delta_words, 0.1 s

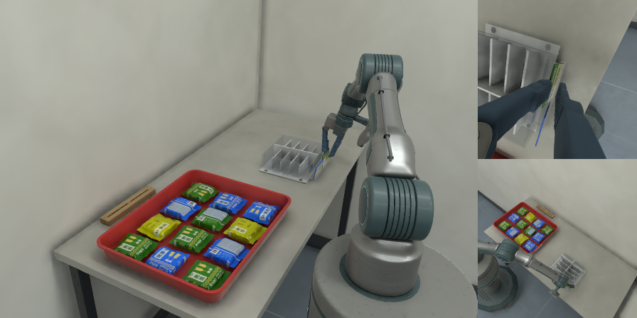R 367 711 1425, -21 97 10, 86 23 -46, 12. Base. Camera 770, 1 46 89, 100 -2 0

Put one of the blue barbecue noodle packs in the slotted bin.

R right 2 up 10 near 1 tipaway 0 B500500500
